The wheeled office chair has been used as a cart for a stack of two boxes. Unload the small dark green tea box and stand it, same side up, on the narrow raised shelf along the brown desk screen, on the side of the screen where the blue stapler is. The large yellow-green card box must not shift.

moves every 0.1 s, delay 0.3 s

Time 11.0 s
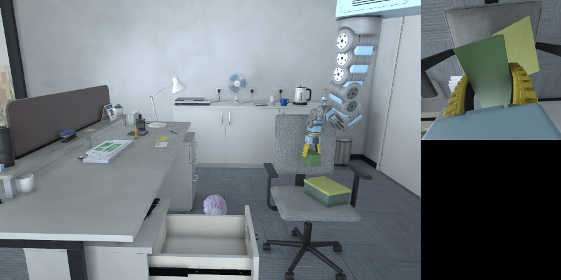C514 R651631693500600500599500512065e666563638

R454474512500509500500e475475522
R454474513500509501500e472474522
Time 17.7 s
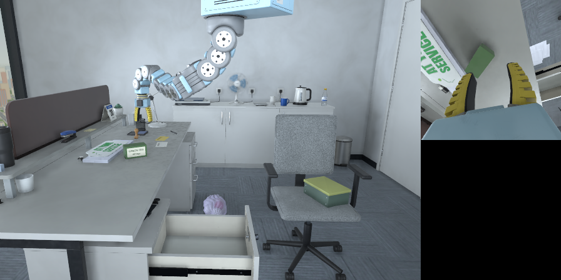C514 R388575681500600500598500479064e424516641

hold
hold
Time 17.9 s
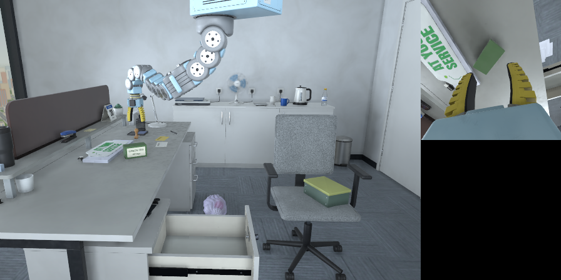C514 R378575681500600500598500479064e416516641

hold
hold
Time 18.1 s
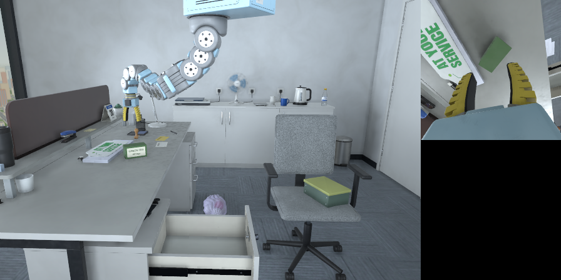C514 R376575682501600500598499479064e415516641

hold
R500507499500507500527e495497493
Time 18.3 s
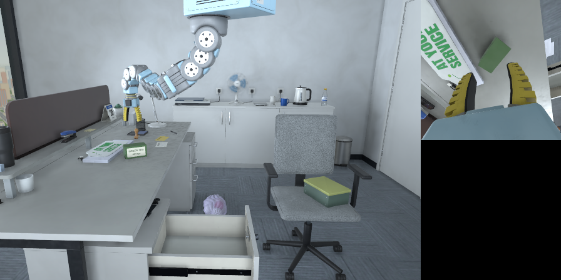C514 R377575681501600500598499479064e416516641

R500513499500515500500e493495487
R500515497500517500500e493496487
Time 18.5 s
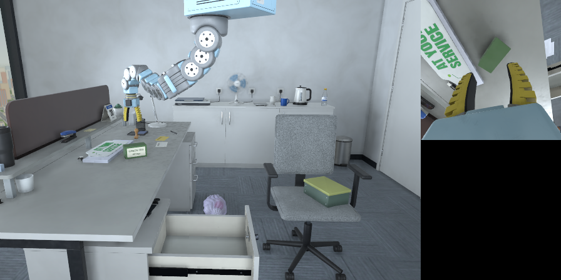C514 R377575681500600500598499479064e416516641

R502515499501517500500
R500515498501517500500
